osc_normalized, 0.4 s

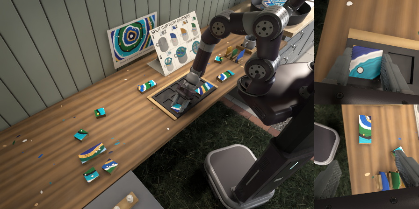R 409 -104 237, 3 55 -84, 85 43 31, 94. L 231 451 37, -24 52 -82, 91 42 0, 50. Base. Camera -421 760 844, 65 -19 -74, -30 -96 -1

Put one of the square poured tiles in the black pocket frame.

[0.000, 0.000, 0.000, 0.000, 0.000, 0.000, -1.00, 0.005, 0.003, 0.001, 0.000, 0.000, 0.000, -0.27, 0.000, 0.000, 0.000]
